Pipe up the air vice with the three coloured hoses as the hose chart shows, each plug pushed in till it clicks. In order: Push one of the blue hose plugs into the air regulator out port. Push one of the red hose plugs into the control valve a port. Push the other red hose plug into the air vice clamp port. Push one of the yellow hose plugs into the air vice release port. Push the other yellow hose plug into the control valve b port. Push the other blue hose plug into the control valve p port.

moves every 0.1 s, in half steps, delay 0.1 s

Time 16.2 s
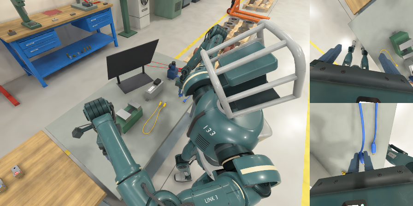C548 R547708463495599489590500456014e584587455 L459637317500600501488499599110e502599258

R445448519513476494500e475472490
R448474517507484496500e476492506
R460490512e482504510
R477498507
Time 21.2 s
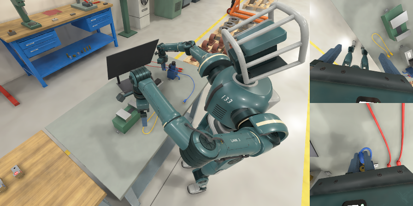C548 R519716551515598490557500582014e562638507 L486637355500600501488499599110e530599296

hold
hold
R499496493
R502494485
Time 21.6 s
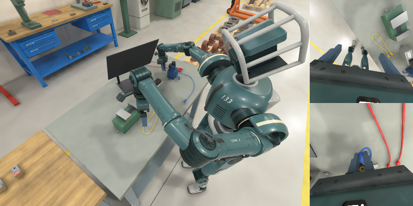C548 R519716551515598490557499582014e562638507 L486637355500600501488499599110e530599296

R507494483
R507496486
R508498491498502501500
R508498493
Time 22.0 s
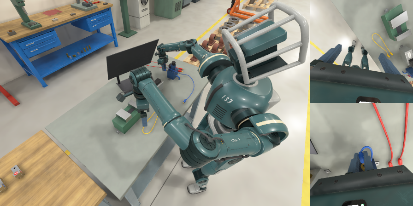C548 R520715548515598490557500582014e566634509 L486637355500600501488499599110e530599296

R510498494
R511500491
hold
R505500496
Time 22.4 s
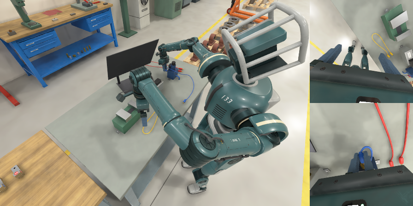C548 R522715547514599490558500582014e568631509 L486637355500600501488499599110e530599296

hold
hold
R511500491497500497500
R519500486498500494500
R525502480496500493500
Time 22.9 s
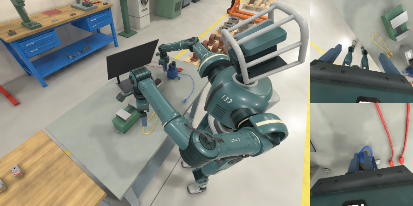C548 R523715546515598490558500582014e569630510 L486637356500600501488499599110e530599296

R527502479495500491500
R525502480492500491500
R518502487495500494500
R506500495497500497500
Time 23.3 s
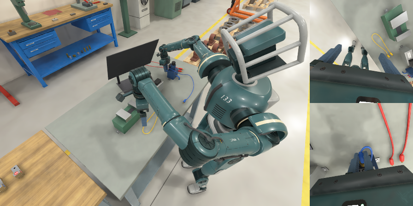C548 R524715545515598489558500582014e570629510 L486637356500600501488499599110e530599296

R496498501500500500500
R493498504501498502500
hold
hold
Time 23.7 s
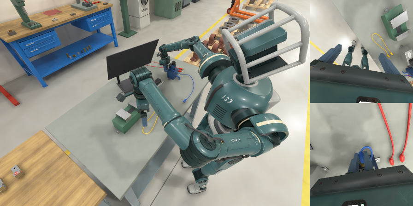C548 R524715545515598489558500582014e570630509 L487637355500600501488499599110e530599296

R497498503501500502517
R498498501
hold
hold
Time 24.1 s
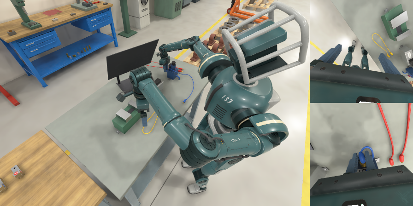C548 R524715546515598490557500582030e570630510 L486637355500600501488499599110e530599296

hold
hold
hold
R498474504
R495444510501500502500
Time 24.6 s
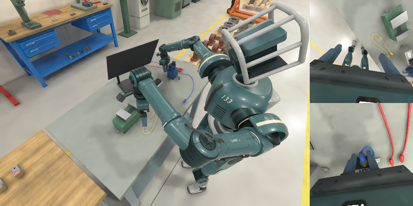C548 R523713546515598490557500582031e570629510 L486637355500600501488499599110e530599296

R499414520501498504500
R508402530502496506500
R536416553504492510500
R562448565502486514500e543462500
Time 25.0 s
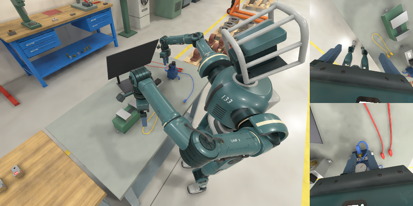C548 R526695553510599492555501584031e576621510 L486637355500600501488499599110e530599296

R587480562499482517500e551464498
R601502545499478517500e558464497
R604522515499478517500e571462490
R599540488498480515500
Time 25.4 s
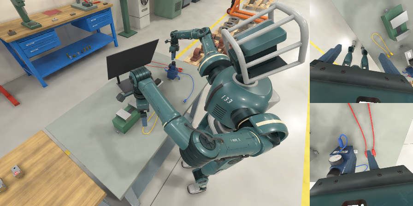C548 R546695562499600493541507591031e589613509 L486637355500600501488499599110e530599296

R575556474496484511500
R553566472498490507500
R527558479498494504500
R514542488
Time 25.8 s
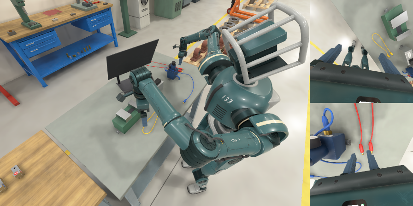C548 R558707557493599491532511594031e597612508 L486637355500600501488499599110e530599296

R503522495
hold
hold
hold
R500520497
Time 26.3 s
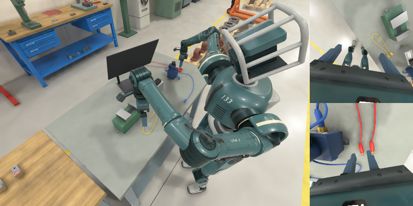C548 R559710556493599490532511594031e596613508 L486637355500600501488499599110e530599296

R499540496
R498550494
R498548494
R499540496
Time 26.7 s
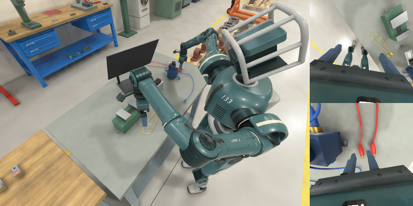C548 R558718555493599490532511594031e592618510 L486637355500600501488499599110e530599296

R497528497500500500469
R497514500
hold
hold
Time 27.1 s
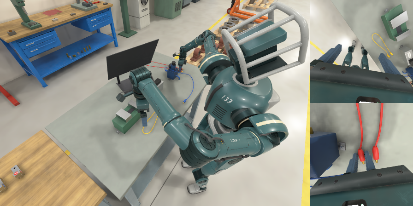C548 R558723555493599490532511594015e590620510 L486637355500600501488499599110e530599296

hold
hold
R498470501502502499500
R490440504503506497500
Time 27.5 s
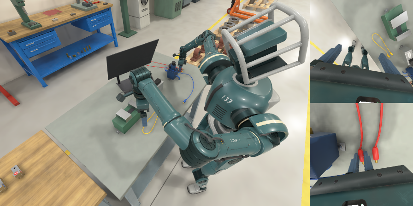C548 R558721555493599491533511594014e591618510 L486637355500600501488499599110e530599296

R468414512506516498500
R439408519509528495500e500470494
R410422518510536496500
R386446507510542499500
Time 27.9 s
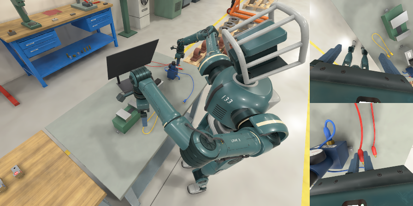C548 R546703558495600498549504587014e591612509 L487637355500600501488499599110e530599296

R378468485507544505500
R381480461506544510500
R401488433505542514500
R424492410505540517500
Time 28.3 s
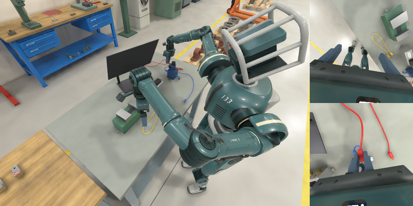C548 R522698550490599505574505567014e585612509 L486637355500600501488499599110e530599296

R451496399506536516500e517470493
R470502396505528512500e517474493
R479512401502514506500
R479526404503502500500
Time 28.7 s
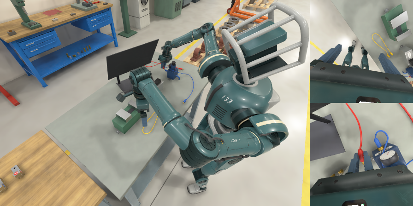C548 R514698529482598512585509552014e587607508 L487637355500600501488499599110e530599296

R460540415503488495500
R436548431504474489500
R422550451502466487500
R417546461499466487500
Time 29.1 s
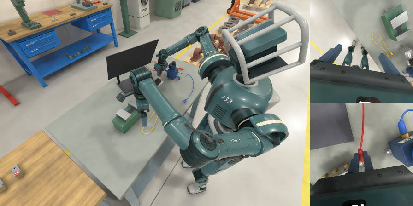C548 R502707514487599511576502565014e576619510 L486637355500600501488499599110e530599296

R427538466495468488500
R441530466492470488500
R461520473492476488500
R479512479494484490500
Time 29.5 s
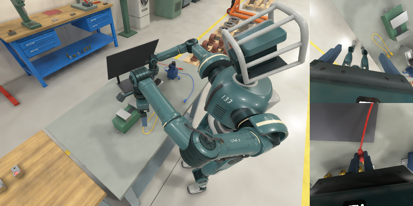C548 R489714507495600505560499580014e564637508 L486637355500600501488499599110e530599296

R494506490
R499502496
hold
hold
R500498494499500498500
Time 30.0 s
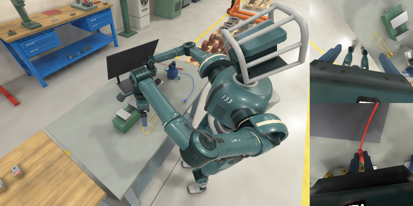C548 R488715506497600503558499582014e562639507 L486637355500600501488499599110e530599296

R502498487
R502498485
R505500488
R506500492
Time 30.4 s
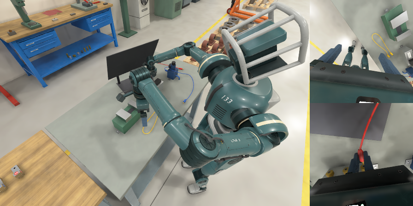C548 R489714503498600503557499582014e562638507 L486637355500600501488499599110e530599296

R509500495
R510498494
R512498492
hold
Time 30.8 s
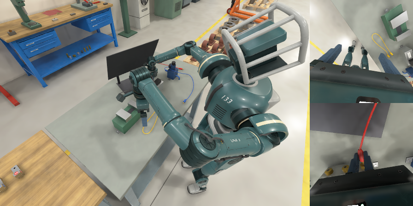C548 R490714502497600503558499582014e564637508 L486637355500600501488499599110e530599296

R506500495
hold
hold
R512500492497502497500
R518500487496502495500
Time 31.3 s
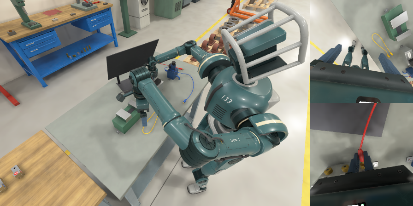C548 R491715501497600503558500581014e564636508 L486637355500600501488499599110e530599296

R524502482493500492500
R527502479494498490500
R525502480
R518500487
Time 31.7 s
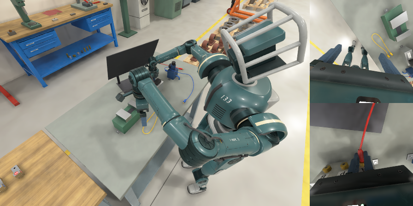C548 R493715500499600501558500581014e565635508 L486637356500600501488499599110e530599296

R506500495499500498500
R496498501501500502500
R493498504
hold
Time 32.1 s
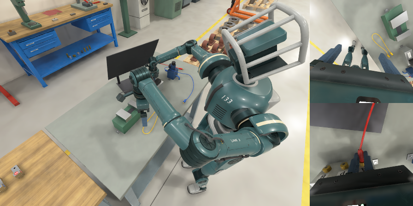C548 R493715500498600502558500581014e565636508 L487637355500600501488499599110e530599296

hold
R497498503501500502517
R497498503503500503500
hold
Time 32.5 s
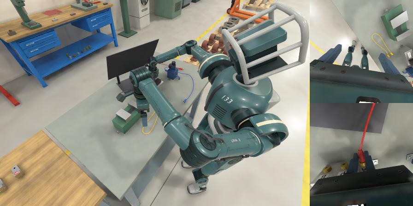C548 R492714500498600502558499581028e565636508 L486637355500600501488499599110e530599296

hold
hold
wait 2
R502474499
R504444499503500503500
